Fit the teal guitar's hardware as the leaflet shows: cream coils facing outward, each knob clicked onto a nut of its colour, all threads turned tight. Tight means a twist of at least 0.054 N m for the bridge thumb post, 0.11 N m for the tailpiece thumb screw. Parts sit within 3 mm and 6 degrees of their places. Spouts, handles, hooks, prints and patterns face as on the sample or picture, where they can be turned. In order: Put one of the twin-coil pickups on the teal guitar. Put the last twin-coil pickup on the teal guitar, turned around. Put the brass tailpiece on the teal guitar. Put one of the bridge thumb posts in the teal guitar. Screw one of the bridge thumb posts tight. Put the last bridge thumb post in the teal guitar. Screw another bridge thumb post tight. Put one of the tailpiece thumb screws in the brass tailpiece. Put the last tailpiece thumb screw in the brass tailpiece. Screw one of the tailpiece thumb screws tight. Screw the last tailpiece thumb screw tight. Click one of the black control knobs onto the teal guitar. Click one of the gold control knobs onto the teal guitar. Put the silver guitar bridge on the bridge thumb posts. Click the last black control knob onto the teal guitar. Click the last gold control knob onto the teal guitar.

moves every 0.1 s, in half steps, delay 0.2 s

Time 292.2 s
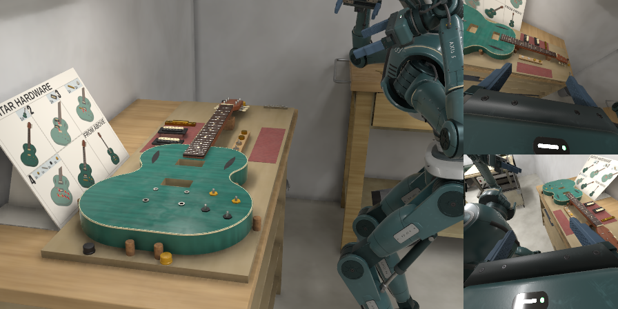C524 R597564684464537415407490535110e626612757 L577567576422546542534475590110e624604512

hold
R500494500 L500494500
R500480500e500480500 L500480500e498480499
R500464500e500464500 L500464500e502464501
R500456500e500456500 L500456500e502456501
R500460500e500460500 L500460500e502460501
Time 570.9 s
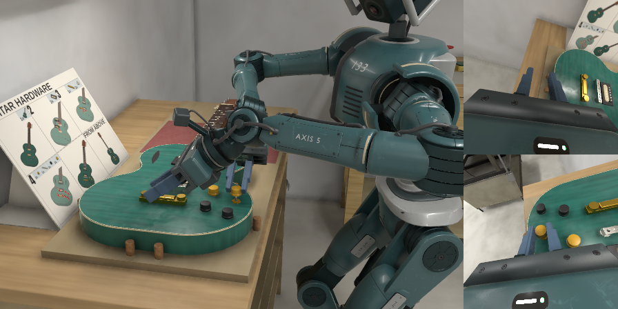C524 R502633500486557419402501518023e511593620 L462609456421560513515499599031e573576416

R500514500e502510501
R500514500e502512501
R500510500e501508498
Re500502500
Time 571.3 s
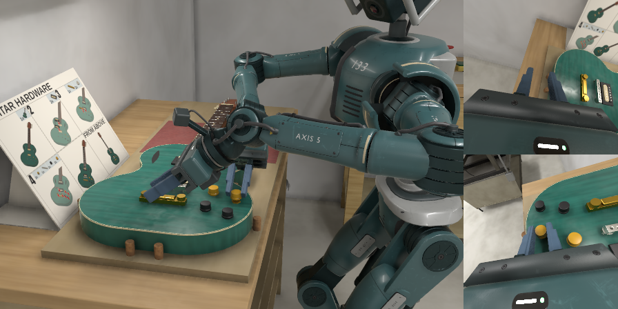C524 R502636500486557419402501518023e511594620 L462609456421560513515499599031e573576416

hold
hold
R500502500500500500510
R500502500500500500508
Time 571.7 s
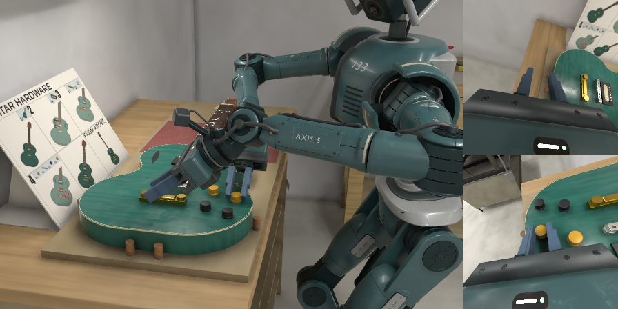C524 R502637500486557419402501518023e511595620 L462609456421560513515499599031e573576416

hold
R500500500
R499492502
R500476504
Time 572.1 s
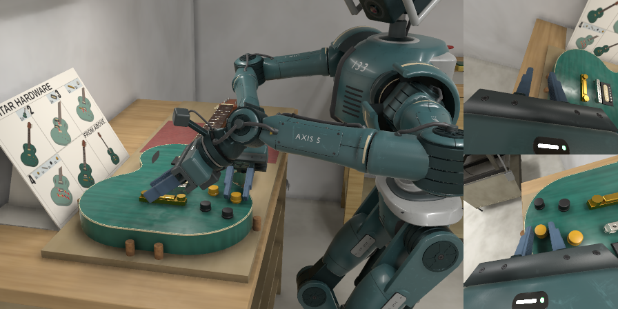C524 R502637500486557419402501518031e511595620 L462609456421560513515499599031e573576416

R502470505
R502478501
R500490500
hold
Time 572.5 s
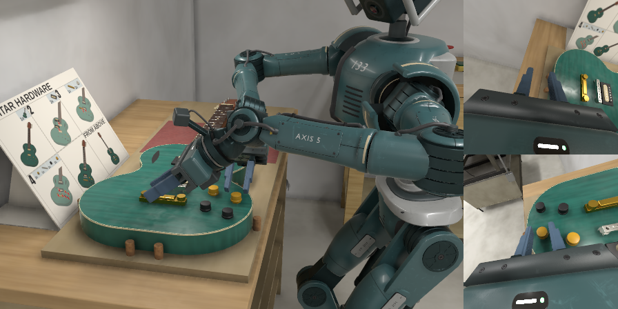C524 R502633501486557419402501518031e511593621 L462609456421560513515499599031e573576416

R500500500
R500500500500500500476
hold
hold
hold
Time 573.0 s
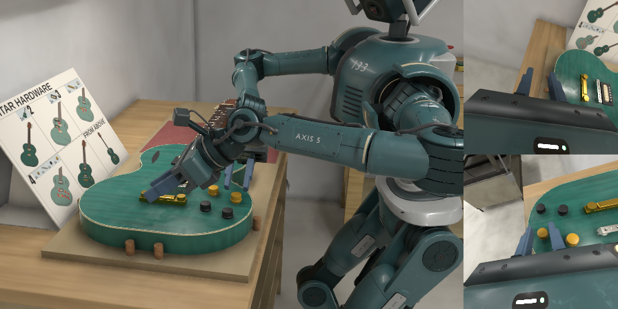C524 R502632501486557419402501518027e511592621 L462609456421560513515499599031e573576416

hold
hold
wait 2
R500506500502500501500
R500512500
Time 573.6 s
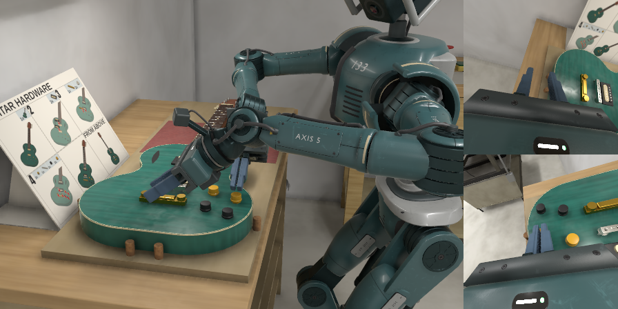C524 R502632501486557419402501518004e511592621 L462609456421560513515499599031e573576416

R500516500503500499500
R500516500
R500522500504500500500
R499528502
